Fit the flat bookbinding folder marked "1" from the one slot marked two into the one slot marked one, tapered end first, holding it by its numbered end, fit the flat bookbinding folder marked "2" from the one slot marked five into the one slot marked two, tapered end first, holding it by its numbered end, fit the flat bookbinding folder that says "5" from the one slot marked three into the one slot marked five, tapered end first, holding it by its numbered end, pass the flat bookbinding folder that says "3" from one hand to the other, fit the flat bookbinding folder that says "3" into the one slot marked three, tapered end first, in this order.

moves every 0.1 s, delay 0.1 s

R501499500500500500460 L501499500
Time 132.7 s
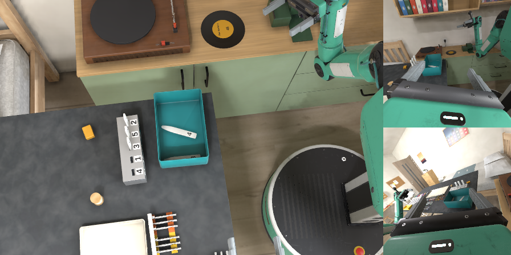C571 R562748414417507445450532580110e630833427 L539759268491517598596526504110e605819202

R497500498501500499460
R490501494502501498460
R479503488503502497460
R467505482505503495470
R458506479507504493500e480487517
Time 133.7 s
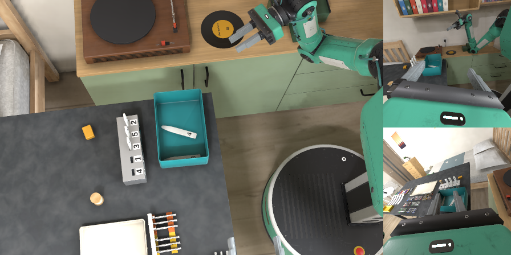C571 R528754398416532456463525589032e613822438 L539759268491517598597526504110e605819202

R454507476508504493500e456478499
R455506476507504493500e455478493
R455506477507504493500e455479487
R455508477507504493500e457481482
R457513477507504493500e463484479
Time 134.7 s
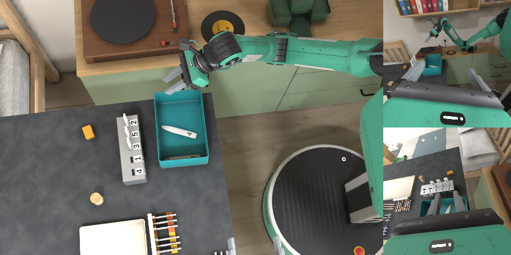C571 R480773375424562480481508598032e575805427 L539759268491517598596526504110e605819202

R468537483505503494500
R470535483505502495500
R476529487504502496500e488492490
R484519492503502498500e491490498
R493509497
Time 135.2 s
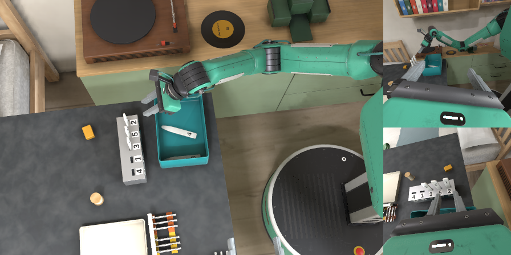C571 R464792366430570489486501599032e568803418 L539759267491517598597526504110e605819202

R498502499
hold
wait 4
R502499501
hold
hold
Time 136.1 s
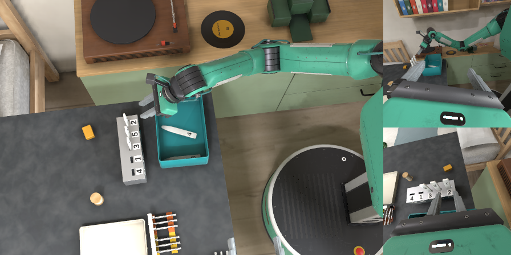C571 R463793366430570490486500599032e567802417 L539759268491517598597526504110e605819202

hold
R497501499
R492505498
R484511497500500499500
R478516496500499499500
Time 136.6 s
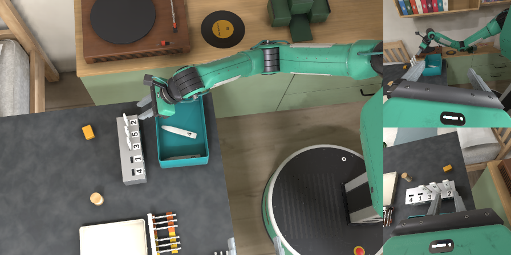C571 R460795365430571490486500599032e567802417 L539759268491517598596526504110e605819202

R476518495
R478517497e491489497
R483514499e492489501
R487510503
R492507502
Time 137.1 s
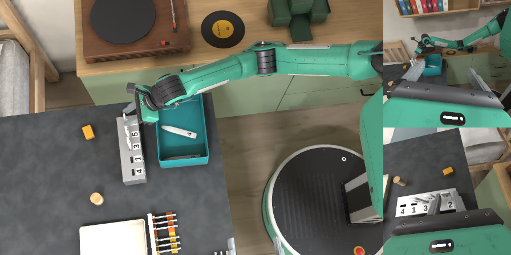C571 R448805364431571490485500599032e562798413 L539759268491517598597526504110e605819202

R496503501
hold
hold
R501499501500500500477
hold
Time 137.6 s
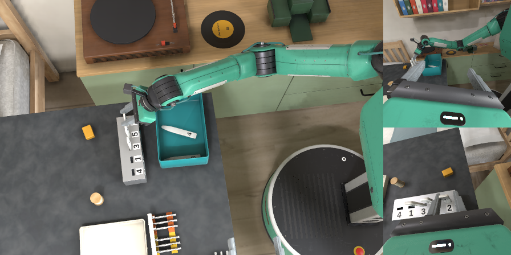C571 R446806364430571489485500599032e562798412 L539759268491517598596526504110e605819202

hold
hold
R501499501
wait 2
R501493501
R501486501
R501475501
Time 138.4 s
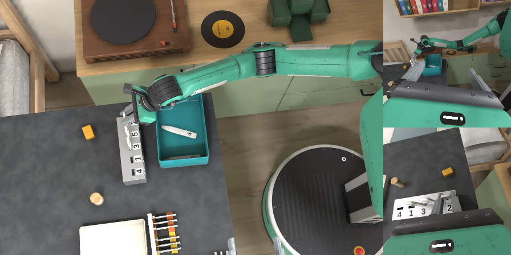C571 R446806364431571489485500599019e561797412 L539759268491517598597526504110e605819202

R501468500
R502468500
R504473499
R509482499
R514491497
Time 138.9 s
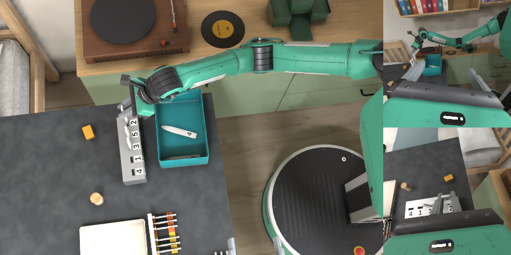C571 R446791364431571490485500599019e558791413 L539759268491517598597526504110e605819202

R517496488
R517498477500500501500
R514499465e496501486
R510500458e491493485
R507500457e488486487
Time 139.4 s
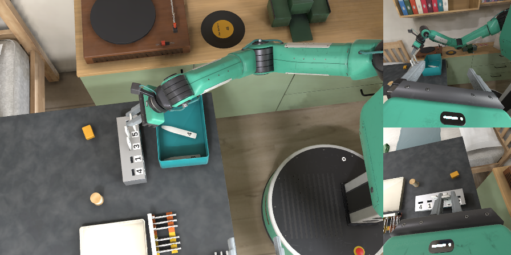C571 R454789354430570490485500599019e558792411 L539759268491517598596526504110e605819202

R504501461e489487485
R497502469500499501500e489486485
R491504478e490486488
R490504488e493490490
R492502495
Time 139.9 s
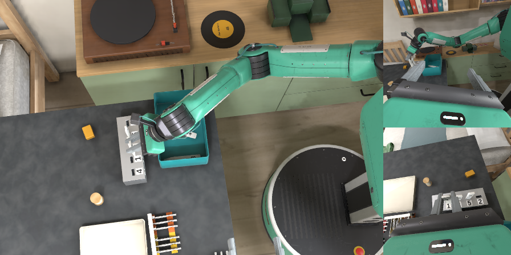C571 R453791335429570490485499599019e552785404 L539759267491517598597526504110e605819202

hold
R500499501
hold
hold
R500501500500501499500
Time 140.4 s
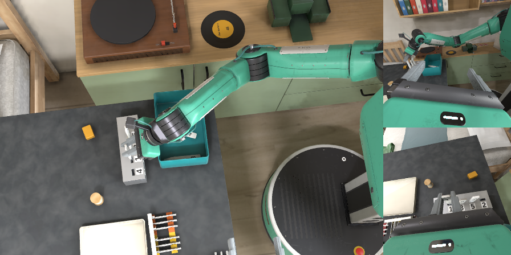C571 R451792333429570489484500599019e551784402 L539759267491517598597526504110e605819202

R500503500499501498500
R500507500
R500511501
R501515501
R501517501
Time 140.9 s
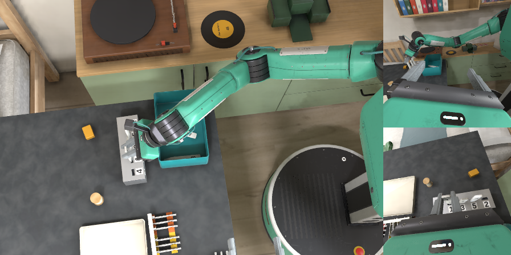C571 R450796333430571489485501599019e551785401 L539759267491517598597526504110e605819202

R501519501
R501519501500500500500
R501516501
R501510501
R501504501
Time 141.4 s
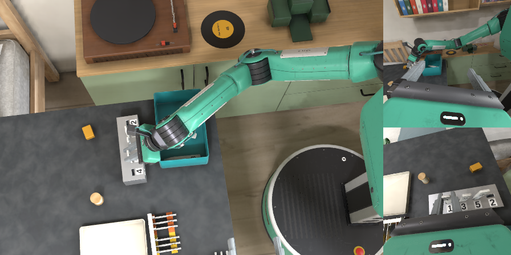C571 R450806333431571489485501599019e554789402 L539759267491517598597526504110e605819202

hold
hold
R500503501500500499513
hold
hold
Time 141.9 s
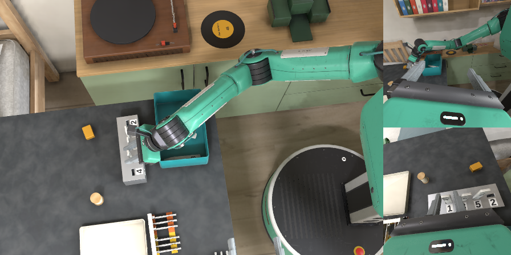C571 R450807333431571489485501599032e554790402 L539759267491517598597526504110e605819202

R502498500
hold
R504495501
R508491502
R514485504
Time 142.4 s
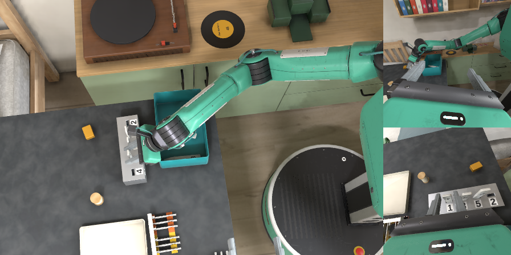C571 R451806333431571489485501599032e554790402 L539759267491516598597526504110e605819202

R520480504
R520479505
R517482506
R510488510
R503493517
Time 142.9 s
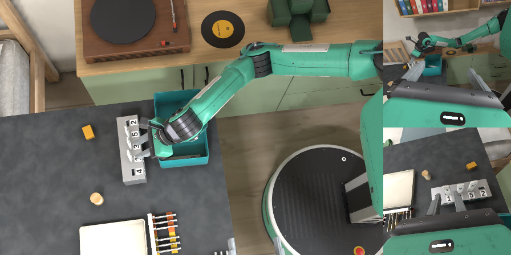C571 R460796335431571489485501599032e555789408 L540759267491516598597526504110e605819202

R499496526
R497498532500500501500
R497498533
R497498530
R498498522
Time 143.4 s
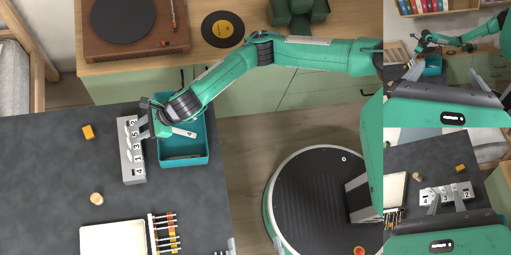C571 R459795351430571489485501599032e558788418 L539759268491517598597526504110e605819202

R499499514
R500499506
R501499502
hold
hold
R497503499
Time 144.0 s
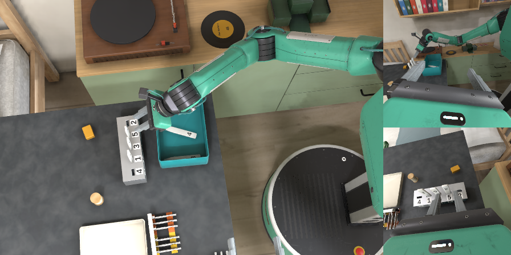C571 R458795356430571489485501599032e560788422 L539759268491517598597526504110e605819202

R493508497
R487514495
R483519496500500501500
R483518499
R487514500
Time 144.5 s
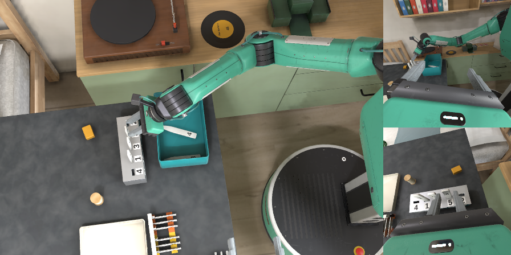C571 R451803354430571489485500599032e559789418 L539759267491517598597526504110e605819202

R492508500
R495504501
hold
hold
R501499500500500500477
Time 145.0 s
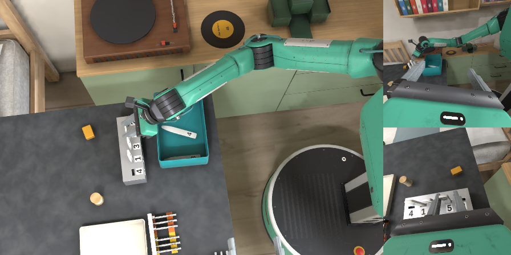C571 R447806354430570489485500599032e558790415 L539759268491517598597526504110e605819202

hold
hold
hold
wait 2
R501494501
R501487501
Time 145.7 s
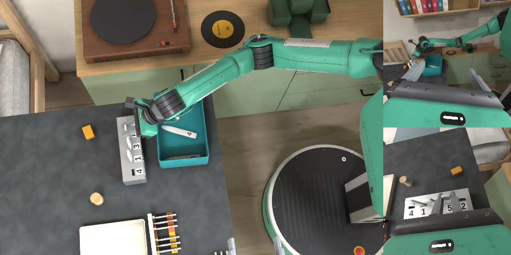C571 R447806354430571489485500599019e558790415 L539759268491517598597526504110e605819202

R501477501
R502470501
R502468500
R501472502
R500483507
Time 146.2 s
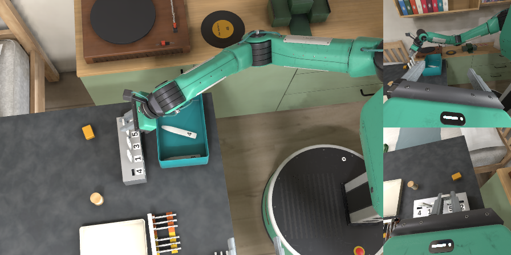C571 R448793354430571490485500599019e555784415 L539759268491517598596526504110e605819202

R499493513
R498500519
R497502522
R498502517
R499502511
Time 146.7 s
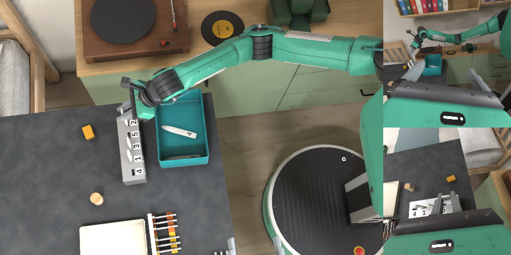C571 R446791363430571490485500599019e556782419 L539759268491517598597526504110e605819202

R500501505
hold
hold
R501501500
R501504500500499500500
R500508500
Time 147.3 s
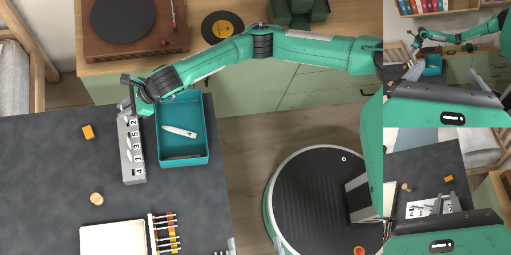C571 R446792365430571490485500599019e557782421 L539759268491517598597526504110e605819202

R500511500500500499500
R501514500
R501517500
R501520500
R501520500
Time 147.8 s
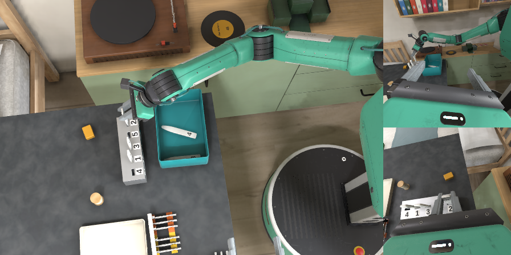C571 R445799364431572489485500599019e558785420 L539759268491517598597526504110e605819202

R501515501
R502510501
R502505501
hold
hold
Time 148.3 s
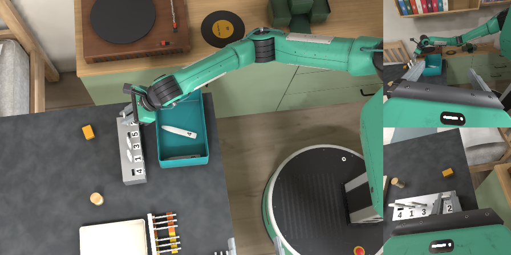C571 R446806364430571489485500599019e560788420 L540759268491517598596526504110e605819202

hold
R501503500500500499513
hold
R500500500
hold
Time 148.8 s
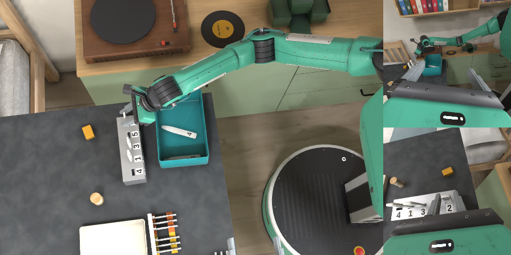C571 R445807364431572489485500599032e560789420 L539759268491517598597526504110e605819202

R503496501
R506493501
R511488502
R517482504
R520479504
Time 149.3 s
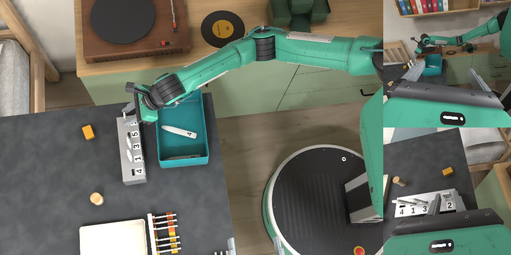C571 R449804365431571489485500599032e560788422 L539759268491517598597526504110e605819202

R520480503
R516485498501500500500
R511491490
R507496480
R507498472500500501500e493506481
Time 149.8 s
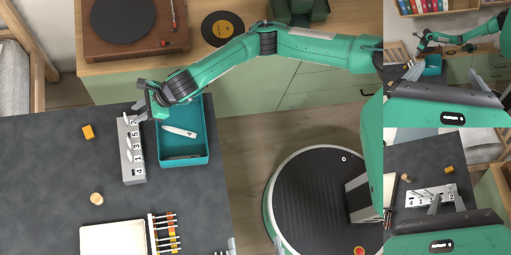C571 R457796362431571490485500599032e562787426 L539759268491517598597526504110e605819202

R507498469
R507498469
R506498475
R505499483
R503499491
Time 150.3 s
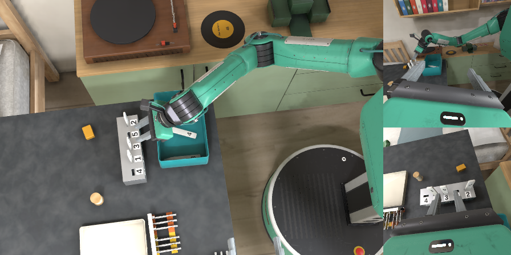C571 R460796347430571490485500599032e558789417 L539759267492517598597526504110e605819202

hold
hold
hold
R497503500
R493508499
R487514497499500500500
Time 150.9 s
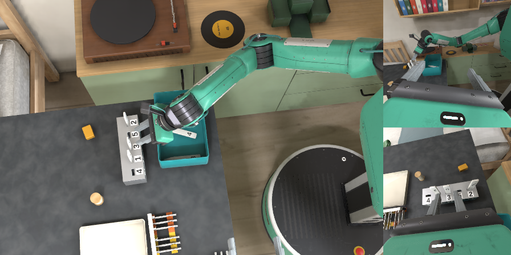C571 R459796345430571489485500599032e558789415 L540759268491517598596526504110e605819202

R482517496
R483517498
R487513499
R492508499
R496504500
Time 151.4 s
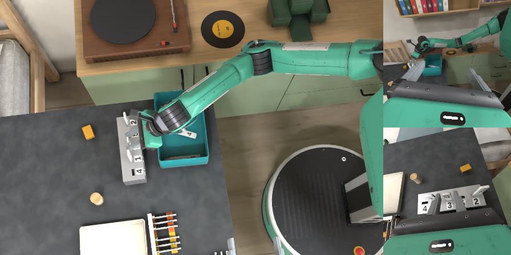C571 R451805344430571489485500599032e556790410 L539759267491517598597526504110e605819202

hold
hold
R501499500500500500477
hold
hold
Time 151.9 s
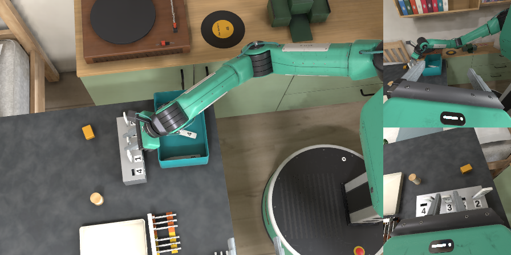C571 R449806344430571489485500599022e556790409 L539759268491517598597526504110e605819202

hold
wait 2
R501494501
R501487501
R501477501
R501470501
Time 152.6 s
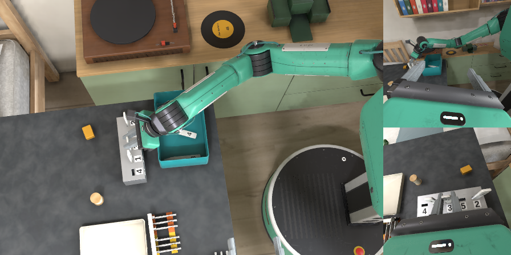C571 R449804344430571489485500599019e556789409 L539759268491517598597526504110e605819202

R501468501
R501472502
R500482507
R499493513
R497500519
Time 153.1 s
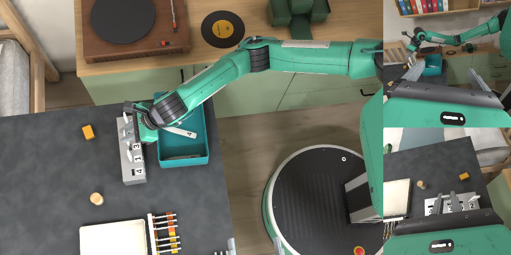C571 R449790345430571489485500599019e553783410 L539759267491516598597526504110e605819202

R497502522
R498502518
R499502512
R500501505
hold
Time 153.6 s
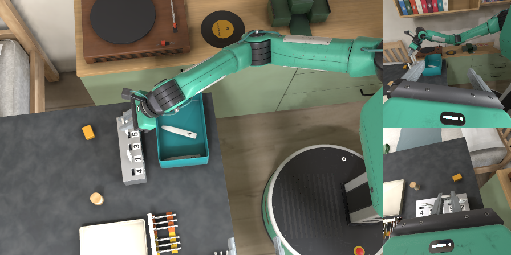C571 R447791354430571489485500599019e555783415 L539759268491517598597526504110e605819202

hold
R501501500500501499500
R500505500500501497500
R500508500
R501511500500500499500
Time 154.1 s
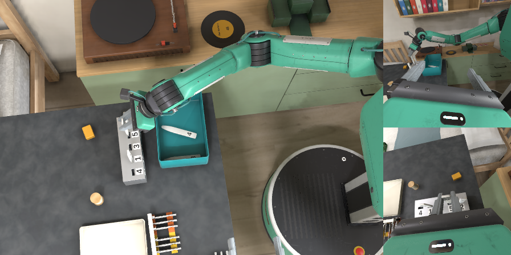C571 R447793354432573490486501599019e554783414 L539759268491517598597526504110e605819202

R501515501
R501517501
R501519501
R501519501
R501515500
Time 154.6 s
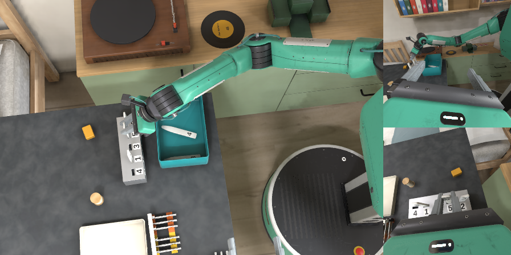C571 R447803354433573490486501599019e556786414 L539759268491517598597526504110e605819202

R502510500
R501504501
R501502501
hold
hold
R501502501500500499513 L499502505498502501460
